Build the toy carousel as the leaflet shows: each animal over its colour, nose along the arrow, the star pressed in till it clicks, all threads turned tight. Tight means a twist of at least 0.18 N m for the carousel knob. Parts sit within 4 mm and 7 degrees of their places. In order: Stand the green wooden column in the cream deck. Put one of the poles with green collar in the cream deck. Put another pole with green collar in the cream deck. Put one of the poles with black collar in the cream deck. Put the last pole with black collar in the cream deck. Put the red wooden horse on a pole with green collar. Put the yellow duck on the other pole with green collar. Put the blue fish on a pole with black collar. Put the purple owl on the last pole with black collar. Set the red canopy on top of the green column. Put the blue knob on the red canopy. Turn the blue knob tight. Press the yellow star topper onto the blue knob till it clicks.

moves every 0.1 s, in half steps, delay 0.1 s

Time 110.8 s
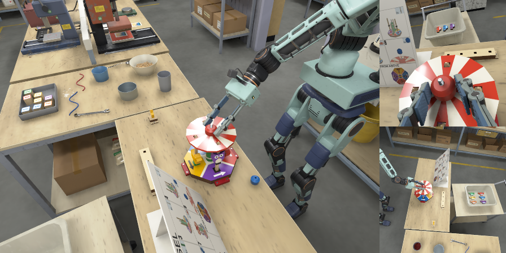C543 R516639399435560454441498581050e623537415

R500498500
hold
hold
hold
R513484509
R529468521502500499500
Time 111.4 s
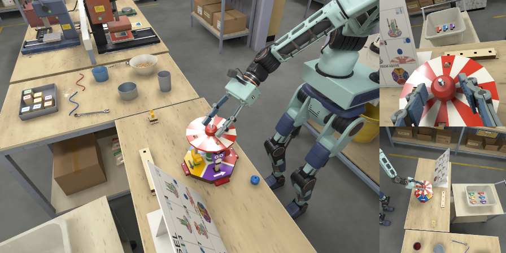C543 R516639399435560454442498581058e623536415

R550464528504500496500
R566476529506500490500
R583506523512502483500
R595536515517504476500
R597552505519504470500e527468545
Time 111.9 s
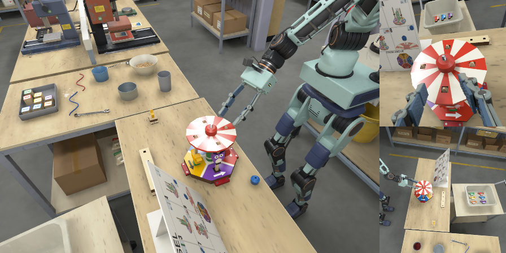C543 R536636406442571461443498582058e636521429

R592556501520504468500e508474547
R569546494520504472500
R545536486516504478500
R533534481512502480500e494508483
R532544470512502476500e520540420
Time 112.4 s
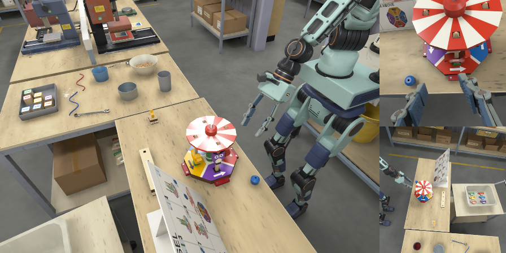C543 R552647405457587474445498584058e635517437

R531552455517504471500e534572380
R519556439522506469500e525594371
R502556425521506467500e499608382
R489554420518506469500
R481548422515504472500
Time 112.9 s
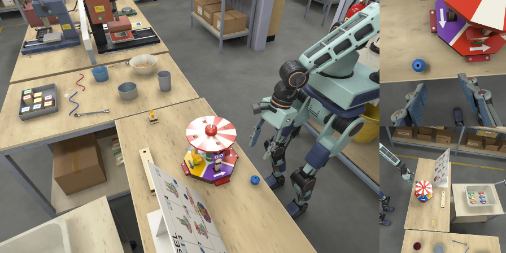C543 R555662386485599493449498586058e637543405

R481536431512504478500
R486526446508504485500
R493518463504502489500
R494510479501500493500
R495504489
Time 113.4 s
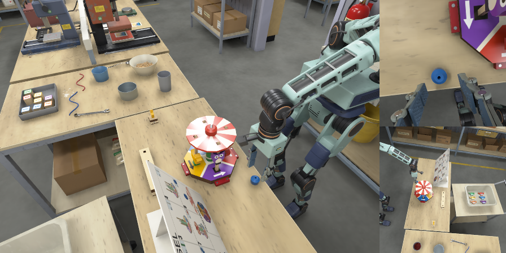C543 R552669374499600502451498587058e628558397

hold
R501500497
hold
hold
R500504500
R499520498
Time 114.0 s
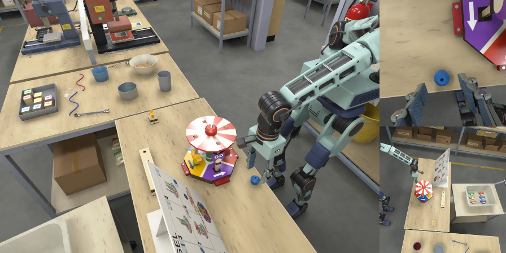C543 R552669373499600501450499587058e627560397

R496536497
R496540497
R497536499498500501460
R500526500
R500516500
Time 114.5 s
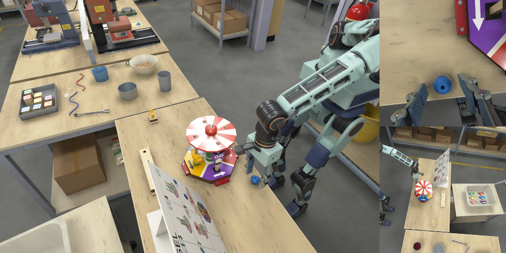C543 R551678373499600501450499587058e625564396

R500508500
hold
hold
hold
hold
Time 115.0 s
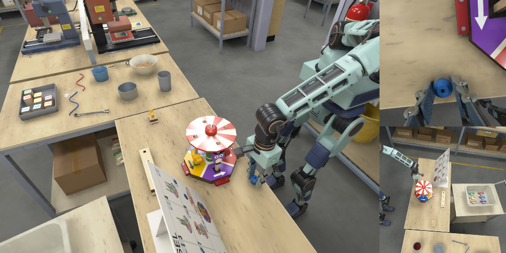C543 R551680373499600501450499587031e624565395

R500478500
R500454500
R496428504
R488414508502500499500
R479402513
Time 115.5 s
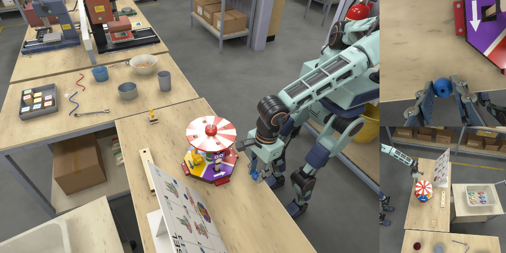C543 R551671373499600500450499587031e626560397

R477398516
R476400519
R471400519
R464406523
R456410529
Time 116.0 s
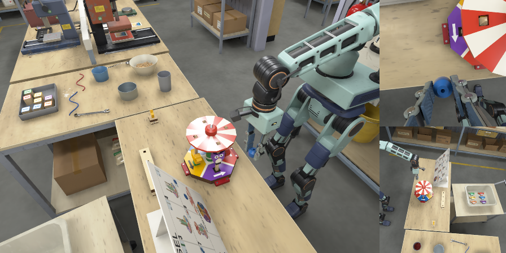C543 R545644377499600501450499587031e625549404

R445424537
R432436543500502500500
R422452550
R421468551
R422484550
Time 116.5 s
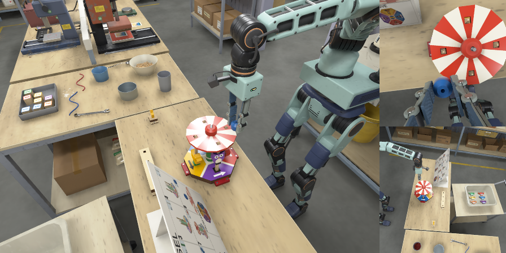C543 R527623389500600501451499587031e609547413

R429498545
R452516529
R476528514501502502500
R493526504
R498518501
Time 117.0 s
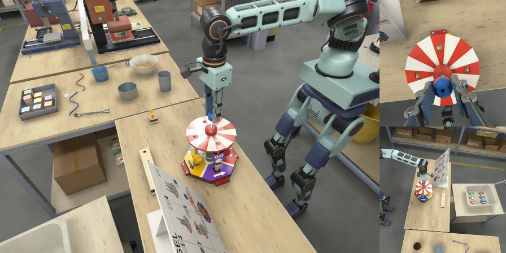C543 R513625398500600501452499588031e599552416

R500510500
hold
hold
hold
hold
R499506498498500501500
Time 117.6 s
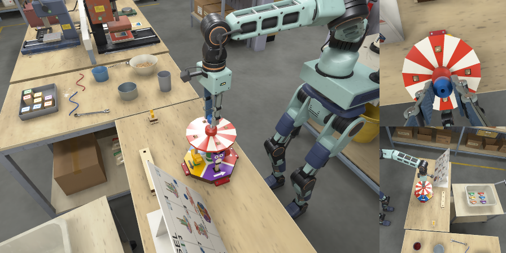C543 R513627398499600502452498588031e599553416

R498512496497498499500
hold
R500504500
R500508500
R500514500
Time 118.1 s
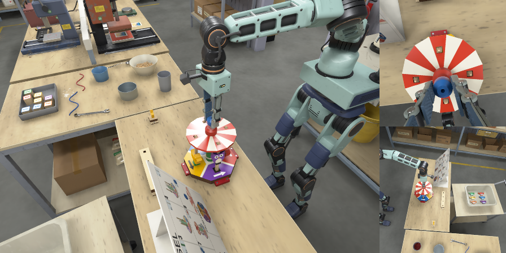C543 R513629397500600501451499587031e599553416

R500516500
R500512500
hold
hold
hold
R500506500500546500500
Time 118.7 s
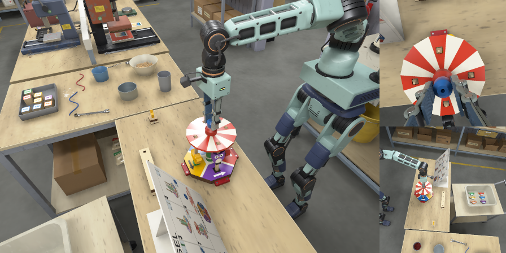C543 R513632397499600501451499587031e599554415

R500506500500590500500
R500506500500606500500
R500506500500608500500
R500506500500608500500
R500506500500610500500
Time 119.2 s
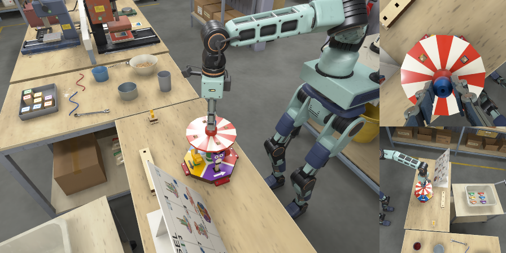C543 R513632397499600500521500598031e600556413

R499506498499608498500
R499506498499608498500
R499506498500610500500
R499506498502610499500
R499506498500610500500
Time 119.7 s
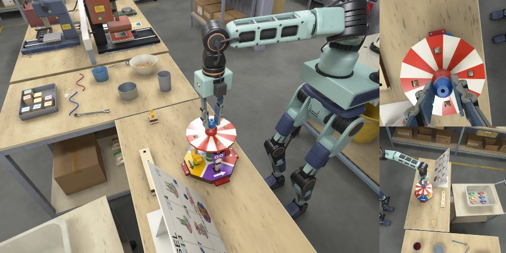C543 R513632397499600500597501524031e601561409

R497506499500608500500
R497506499499608498500
R497506499499608498500
R497506499500610500500
R497506499500602500510
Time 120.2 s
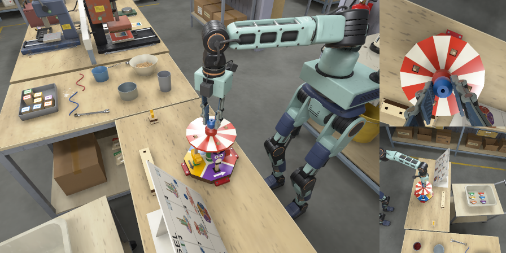C543 R513632397499600500572501431031e601565407

R497506499499564498509
R498504501500524500500
hold
R500498500500492500500
R499500498500454500500
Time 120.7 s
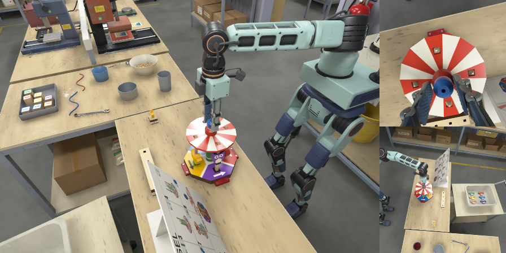C543 R513633397499600501540501409040e601566406

R500500500500414500500
R500500500500396500500e499496503
R500500500500392500500
R500502500500390500500
R500500500500392500500
